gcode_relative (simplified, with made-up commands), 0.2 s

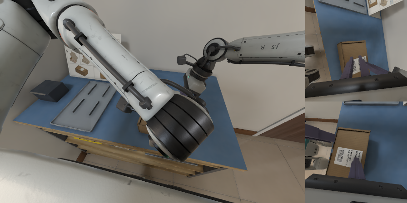R 448 -22 101, -18 34 -92, 98 4 -18, 0. L 353 38 153, 56 16 -81, 82 -2 57, 21. Base. Head 12 50. Camera 145 16 478, 63 13 -77, 21 -98 0

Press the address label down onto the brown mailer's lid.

T1 G91 G1 X-1.8 Y-1.4 Z13.2 A-2.0 B-1.0 C-0.6 S27.0
T2 G91 G1 X9.0 Y40.6 Z13.3 A-0.2 B3.2 C0.3 S25.1
